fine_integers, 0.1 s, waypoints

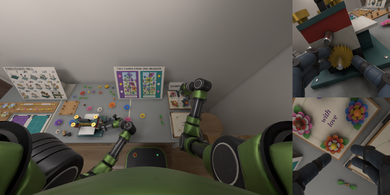R 526 -284 132, 0 0 -100, -76 -65 0, 31, tips 0 -25 145, 12 24 147, -12 23 146. L 337 336 47, -6 99 -10, 87 0 -50, 32, tips 0 25 146, 12 -24 146, -12 -24 146. Base. Head 0 57. Camera 102 0 801, 54 0 -84, 0 -100 0
52573,-28409,13220,28500,-13211,41,3129,0,-2479,14508,1151,2371,14655,-1152,2349,14644,33732,33622,4702,-14731,-9030,-7377,3180,0,2495,14555,1151,-2412,14582,-1152,-2378,14631,0,0,0,-1,10002

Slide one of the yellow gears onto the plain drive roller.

52534,-28379,13253,28589,-13169,33,3126,0,-2396,14468,1151,2427,14647,-1151,2418,14628,33725,33569,4712,-14745,-9140,-7370,4238,0,3189,14551,1152,-3080,14581,-1151,-3047,14630,9,-51,0,-56,10003
